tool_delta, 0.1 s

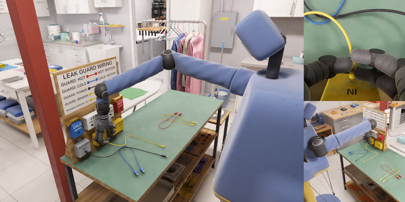R -305 769 1115, -4 100 3, -58 0 -82, 0, tips 0 -14 160, 15 3 161, -15 11 161. Base. Camera 843, -1 40 91, 100 2 0

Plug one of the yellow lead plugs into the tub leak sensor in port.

R495500500500500500501t500528478i500479484m500476484 B500500500
